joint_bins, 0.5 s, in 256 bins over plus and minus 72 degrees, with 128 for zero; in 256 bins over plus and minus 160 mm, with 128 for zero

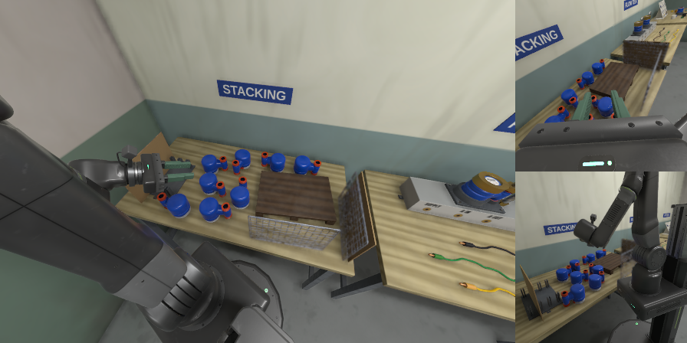R joints -1 17 127 -56 86 -26, 269 -216 343, -39 -83 -40, -88 46 -10, 36. Torso joints 443. Base. Head -53 49. Camera -123 -62 751, 39 -52 -76, -80 -60 0

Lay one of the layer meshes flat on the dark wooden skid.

164 111 139 131 107 115 83 128 128 128 128 128 128
